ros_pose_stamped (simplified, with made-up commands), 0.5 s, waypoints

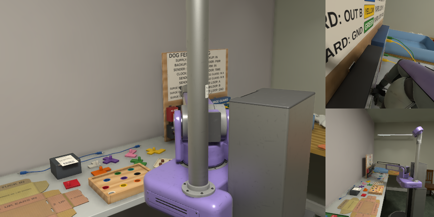R 590 -734 170, 46 -15 -88, -38 -93 -4, 0, tips 12 41 120, 16 62 122, 7 33 70, -8 29 64, -17 31 57. Base. Camera -451 776 626, 63 -74 -22, -76 -64 -3
pose: {position: {x: 0.5904, y: -0.7338, z: 0.1696}, orientation: {x: 0.950, y: -0.191, z: 0.247, w: 0.030}}
gripper: {position: 0.0000}
thumb: {thumb_x: 0.0116, thumb_y: 0.0411, thumb_z: 0.1200}
index: {index_x: 0.0157, index_y: 0.0620, index_z: 0.1222}
middle: {middle_x: 0.0070, middle_y: 0.0328, middle_z: 0.0703}
ring: {ring_x: -0.0081, ring_y: 0.0288, ring_z: 0.0642}
little: {little_x: -0.0173, little_y: 0.0309, little_z: 0.0565}
base: {forward: 0.0000, left: 0.0000, turn_left: 0.000}

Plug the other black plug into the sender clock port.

pose: {position: {x: 0.6005, y: -0.7322, z: 0.1684}, orientation: {x: 0.949, y: -0.191, z: 0.251, w: 0.030}}
thumb: {thumb_x: 0.0180, thumb_y: 0.0638, thumb_z: 0.1078}
index: {index_x: 0.0211, index_y: 0.0334, index_z: 0.1108}
middle: {middle_x: 0.0069, middle_y: 0.0328, middle_z: 0.0705}
ring: {ring_x: -0.0086, ring_y: 0.0291, ring_z: 0.0625}
little: {little_x: -0.0160, little_y: 0.0310, little_z: 0.0577}
